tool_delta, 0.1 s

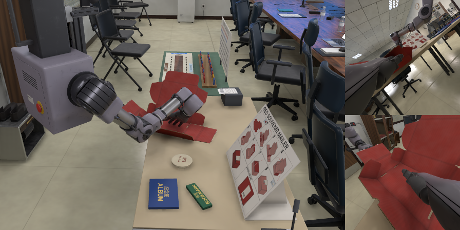R -17 851 1424, -55 80 -25, -8 25 97, 29, tips 56 104 74, 30 143 97, 5 153 102, -20 146 96, -45 124 83. L -304 902 1607, 52 83 -21, -77 56 31, 29, tips 56 -104 75, 30 -144 97, 5 -151 104, -20 -145 98, -44 -120 88. Base. Camera 1664, 1 47 88, 100 -1 0

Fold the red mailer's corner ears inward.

R498492518511505505500t500500500i500499501m500500500r503472522l500500500 L504474480495500500501t500500500i500501500m500496496r500500500l500498497
